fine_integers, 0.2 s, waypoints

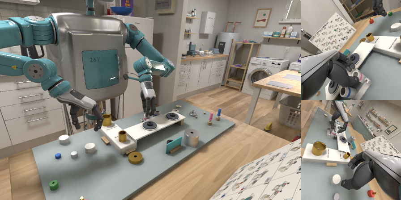R 409 -233 122, 2 2 -100, 71 70 2, 48, tips 15 15 125, 24 78 126, 6 78 126. L 423 43 91, 3 -3 -100, -94 34 -4, 26, tips 15 -26 124, 24 -66 125, 6 -67 125. Base. Camera 898 -439 436, -63 67 -39, 71 70 5
40926,-23347,12206,12071,28912,322,4844,1464,1496,12467,2393,7847,12567,628,7835,12587,42292,4310,9125,-17940,25713,-613,2582,1473,-2588,12430,2439,-6642,12523,635,-6698,12540,0,0,0

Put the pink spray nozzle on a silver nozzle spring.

40951,-23351,12188,12070,28912,321,4859,1471,1505,12469,2390,7853,12564,626,7841,12583,42291,4306,9176,-17939,25714,-614,2637,1537,-2587,12431,2340,-6694,12524,633,-6752,12540,-4,7,0
